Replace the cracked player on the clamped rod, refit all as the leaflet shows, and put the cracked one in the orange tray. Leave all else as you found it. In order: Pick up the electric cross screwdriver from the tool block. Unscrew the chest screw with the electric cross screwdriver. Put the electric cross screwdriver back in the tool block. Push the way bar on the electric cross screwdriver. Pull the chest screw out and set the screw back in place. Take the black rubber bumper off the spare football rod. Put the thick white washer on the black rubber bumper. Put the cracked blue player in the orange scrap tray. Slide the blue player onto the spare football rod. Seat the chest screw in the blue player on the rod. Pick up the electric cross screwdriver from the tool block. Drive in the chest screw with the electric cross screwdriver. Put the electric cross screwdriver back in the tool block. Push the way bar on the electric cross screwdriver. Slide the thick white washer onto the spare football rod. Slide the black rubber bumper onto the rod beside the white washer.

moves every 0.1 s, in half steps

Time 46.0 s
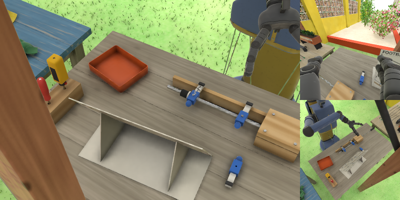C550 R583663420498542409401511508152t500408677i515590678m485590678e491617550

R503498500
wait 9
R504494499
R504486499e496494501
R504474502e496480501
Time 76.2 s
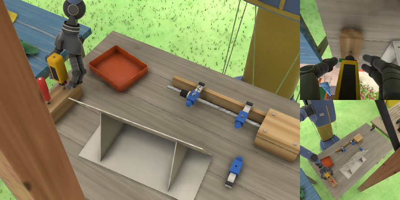C550 R411728474472585455585500447070t500453675i515546677m485546676e451619615

R517498489
R517498492e500500490
R515498493
R512496496
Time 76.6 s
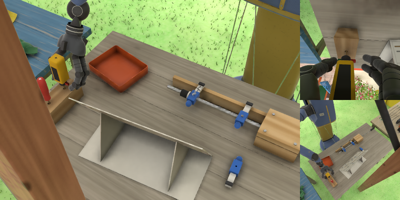C550 R414728473471584454585500447071t500452675i515546677m485546676e451619615

hold
R504496499
hold
hold
R496494518i500496494m500496494
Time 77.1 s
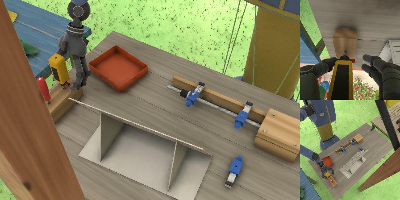C550 R414728473472584454585499447070t500452675i515545677m485545676e451619615

R492488539i500495492m500495492
R510474556i500496492m500495492
R536462561501498502500t500504499i500500501m500499501e503490560
R562466545507490502500t500513496i500494501m500494501e506478538
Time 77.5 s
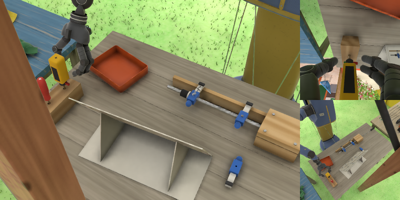C550 R418722485472584454586501448063t500455674i515541671m485540670e451617627

R583476523514482505500t500504493i500498497m500499497
R595488496520474507500t500501493
R600498477523468507500t500501496i500501500m500501500e506468438
R601502471523464507500t500510496i500494499m500494499e508466428
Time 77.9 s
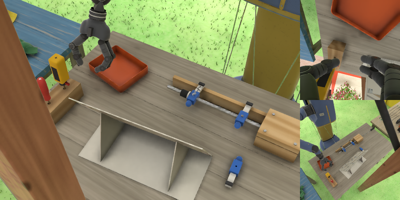C550 R438721484476589460594512468054t500462667i515538668m485538668e453610622

R602500472523464507500t500500498i500501500m500501500e510468427
R603500477524464505500t500501501i500497498m500497498e512470423
R602502475522462503500t500493500i500504499m500504499e515470421
R601502474521462504500t500496499e518472421
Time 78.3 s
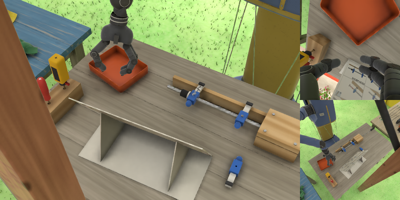C550 R460722479482593469598519499052t500462666i515537666m485537666e456603606

R602500472521462504500e519476420
R602500475520462503500t500499499e522478420
R601502474518462501500e527478417
R599502475519462498500e528482418
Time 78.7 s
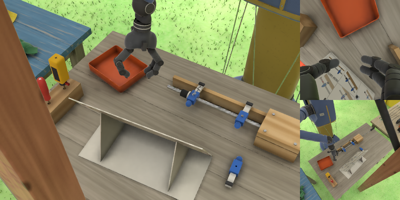C550 R483723473487597478593519531056t500460665i515539666m485539666e462596588

R602502475519462498500e529486420
R602502475516462498500e532488420
R601502474516462498500e535490421
R601500474515460496500e538492421
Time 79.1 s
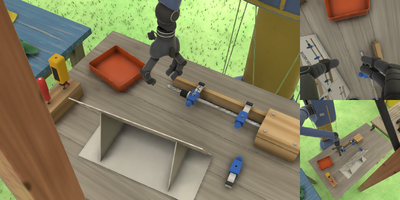C550 R505724468493599488580513559056t500460664i515539666m485539666e470592570

R602502475516460495500e539496420
R599502475515462496500e542494423
R595502476514464495500e543498427
R581504478511468494500e535504441
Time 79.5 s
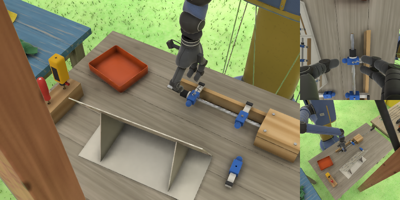C550 R526725463498600498560503580056t500460664i515539666m485539666e480590553

R563510484508476494500e525510453
R537518492505486496500e509514473
R512520499e499516488
R503516500
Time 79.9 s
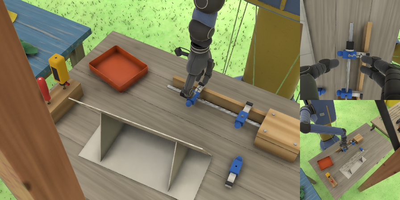C550 R532729462500600500552500585056t500460664i515539666m485539666e484591546

R503508500
R503502500
hold
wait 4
R500498500
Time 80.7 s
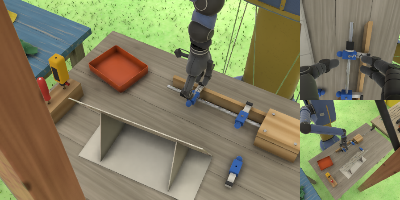C550 R532730462500600500553500585056t500460664i515539666m485539666e484592545

hold
R503498500
hold
Rt500502498i500496494m500496494
R503502500t500512494i500488494m500488494
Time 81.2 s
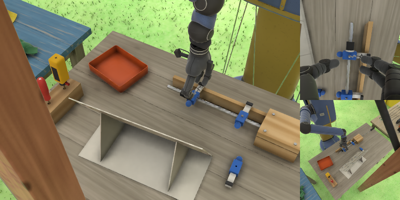C550 R532730462500600500553500585052t500461663i515536663m485536663e484593545

R503508500i500488495m500488495
R502512499i500490498m500490498
R502510499t500503499m500495500
R503510500t500502500i500495500m500495500
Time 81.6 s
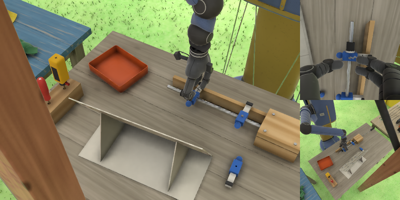C550 R532733462500600500553499585030t500472658i515524660m485525660e484594544

R503510500t500504500i500495500m500495500
R503510500i500499500m500499500
R503510500t500508497i500496498m500496498
R503508500t500501500i500499500m500499500
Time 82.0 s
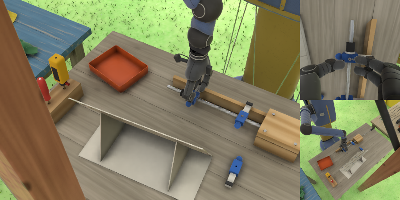C550 R532736462500600500553500585020t500478657i515520659m485520659e484596543

R503508500t500503498i500495498m500495498
R503506500t500500502i500500501m500500501
R503506500t500502500i500498500m500498500
R503506500t500500501i500502501m500502501
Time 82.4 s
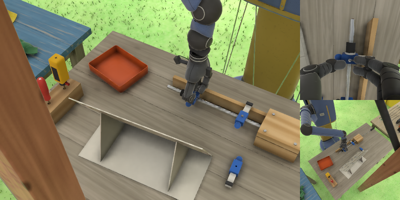C550 R532738462500600500553500585017t500479658i515518659m485518659e483598543

R503506500
R503504500
R503504500
hold
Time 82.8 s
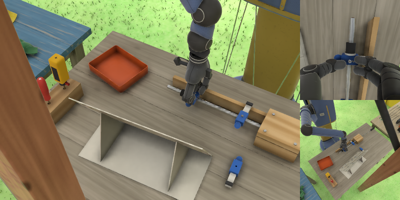C550 R532740462500600500553500585019t500479658i515520660m485520660e483599542

hold
Rt500500501
hold
hold
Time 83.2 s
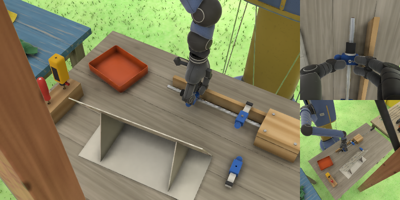C550 R532739462500600500553500585019t500479659i515520660m485520660e483599542

R503500500
R503502500
R503502500i500500501
hold
hold
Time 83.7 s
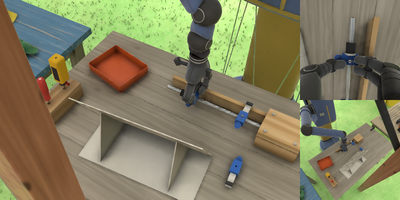C550 R532740462500600500553500585019t500479659i515520660m485520660e483599542

R504500499t500505500i500496501m500496501
R506500501i500495500
R506500501i500495500m500495500
Rt500503500i500495500m500495500
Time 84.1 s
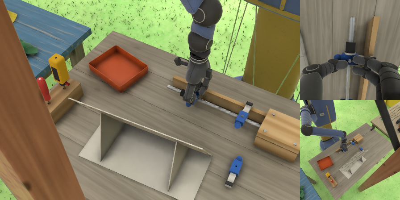C550 R532740462500600500553500585010t500483658i515516660m485516660e483599542

Rt500503500i500495500m500495499
Ri500495500m500495500
Rt500503500i500496500m500495500
Rt500503500i500496500m500495500
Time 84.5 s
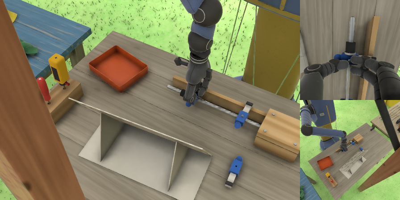C550 R532740462500600500553500585002t500486658i515510660m485510660e483599542

Rt500499500i500501500m500500499
Rt500501499i500499499m500500499
Rt500503497i500497498m500499498
Rt500504497m500497498
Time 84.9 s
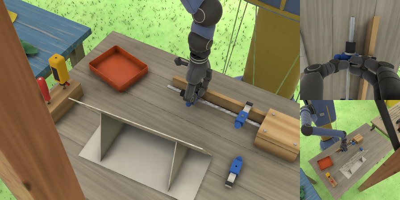C550 R532740462500600500553500585000t500487657i515510659m485509659e483599542

Rt500504498i500495498
hold
Rt500502500i500496499m500499500
R503496500
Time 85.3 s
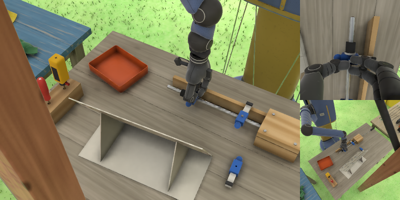C550 R532740462500600500553500585000t500489657i515509659m485506657e483599542

R503494500
R503494500t500503499i500496498
Rt500501500i500497499m500500501
R503496500t500502500
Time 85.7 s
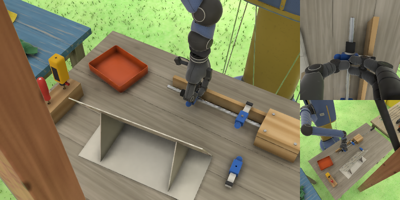C550 R532739462500600500553500585000t500489657i515508659m485506658e483599542

R503494500
R503492500
R503492500i500497499m500499500
R503492500t500502499
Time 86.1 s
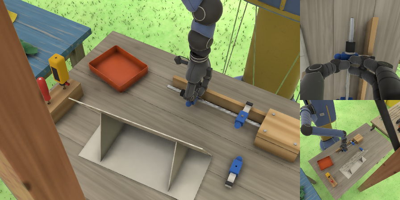C550 R532738462500600500553500585000t500489658i515508660m485506659e483598543

hold
R503494500
hold
hold
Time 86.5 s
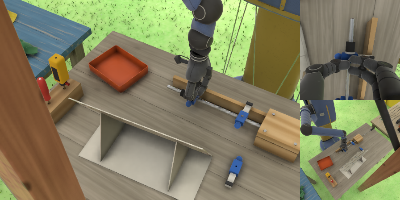C550 R532737462500600500553500585000t500489658i515508660m485505659e483598543

hold
R494496505e495500506
R484496512e489496516
R479498516e486500521
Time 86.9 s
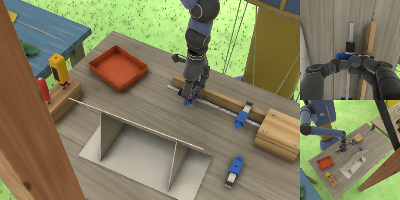C550 R530737463500600500553500585000t500489658i515508660m485505659e482597545

R477498515e486502521
R477498515e484500522
R477496515
R478498517500500500500
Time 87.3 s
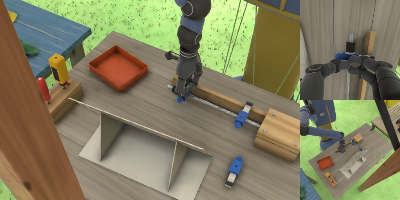C550 R524737467500600500553500585000t500489658i515508660m485505659e479596549

R479498516
R481498515i500496498
R486498511
R501498502
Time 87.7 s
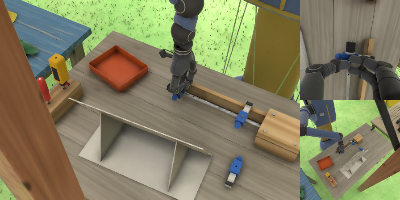C550 R520737469501600500553500585000t500489658i515508660m485505659e477597554

R517498492
R525498486
R526498485
R523496487
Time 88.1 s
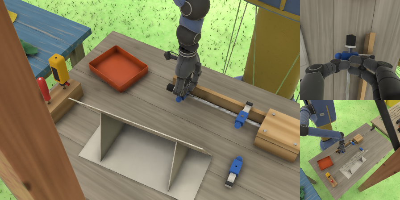C550 R524737467500600500553500585000t500489658i515508660m485505659e479597550

R518496491
R512498493
R509498496
hold
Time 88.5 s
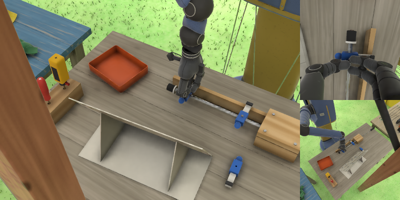C550 R527737465500600500553500585000t500489658i515508660m485505659e480597548

hold
hold
R503494500t500503499m500499500e502496499
R503490500
R503490500
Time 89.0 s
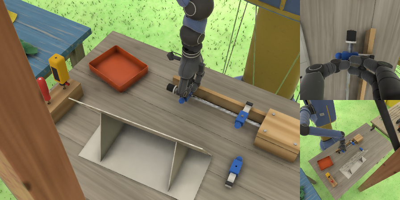C550 R527736465500600500553500585000t500489658i515508660m485505659e480596548

R503492500i500495497
R503494500
R503496500
hold
hold
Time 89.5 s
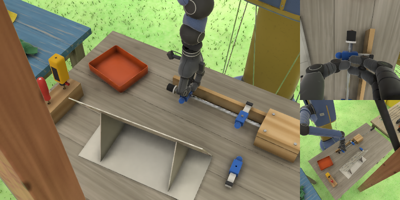C550 R526736465501600500553500585000t500489658i515508660m485505659e480596548

R514498495
R526498488
R527498487
R523498487
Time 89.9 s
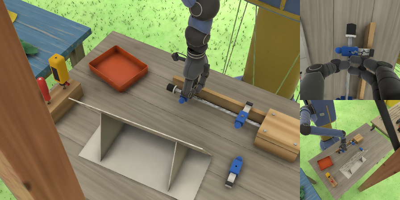C550 R531736463500600500553500585000t500489658i515508660m485505659e482596545

R518498491
R512498496
R506496498
R504496499
hold
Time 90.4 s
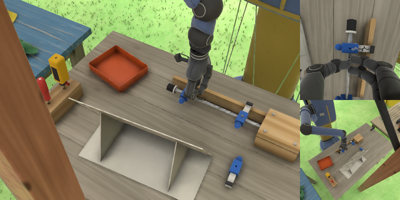C550 R533736462500600500553500585000t500489658i515508660m485505659e483596544

hold
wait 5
R500502500
R500506500
R501504502
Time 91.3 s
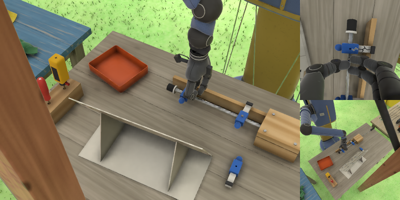C550 R532737462501600500553500585000t500489658i515508660m485505659e483597543

R503500500
R506500498
R508502497
R506502501
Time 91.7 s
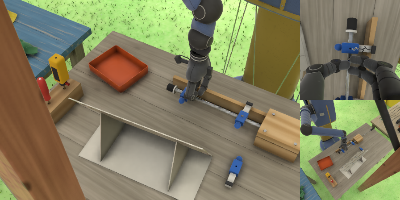C550 R533737461501600500553500585000t500489658i515508660m485505659e483598543

R502500503
R500498503
R498498501
R502498499
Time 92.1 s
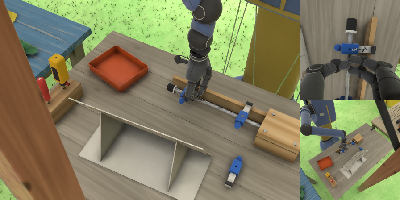C550 R532738462501600500553500585000t500489658i515508660m485505659e483598543

R503498498
R506498498
hold
R504498502
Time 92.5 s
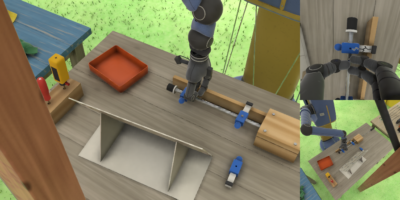C550 R533738461500600500553500585000t500489658i515508660m485505659e483598543

R502498503
R500498503
hold
R502498499
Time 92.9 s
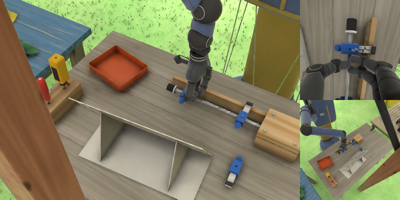C550 R532738462501600500553500585000t500489658i515508660m485505659e483598543

R503500498
hold
R504498499
R506498501
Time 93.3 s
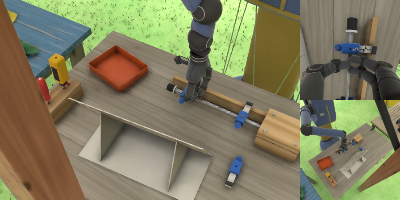C550 R533738461501600500553500585000t500489658i515508660m485505659e483598543

R504498502
hold
R501500502t500502499
Rt500501500
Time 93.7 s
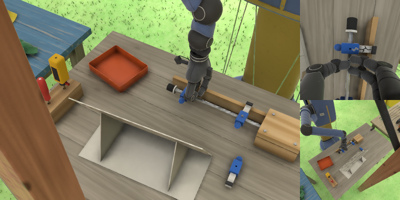C550 R533738462500600500553500585000t500489658i515508660m485505659e483598543

R503500500e503500498
R503500500t500502499
Rt500502499
hold
hold
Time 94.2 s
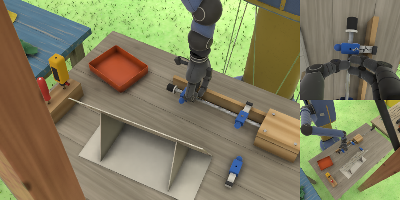C550 R533739462501600500553500585000t500489659i515508660m485505659e484598543

Rt500501500i500498499
Rt500499500i500499500
Rt500498500i500502500m500502500
Rt500497500i500503500m500503500
Rt500496500i500505500m500505500
Rt500492500i500509500m500510501
Rt500490500i500512500m500514501
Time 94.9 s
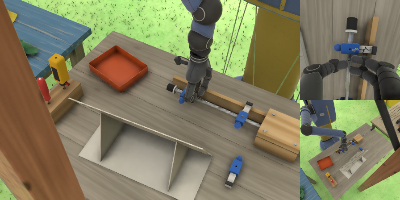C550 R533739462501600500553500585005t500484659i515513660m485510659e484598543

Rm500512501
hold
hold
hold
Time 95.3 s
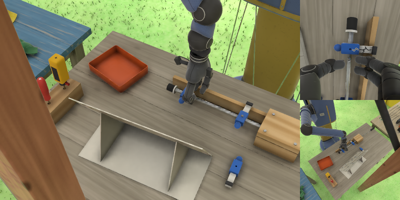C550 R533739462501600500553500585024t500476659i515522660m485522660e484598543

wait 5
R503492500
R503480500
R500470503
R493464508
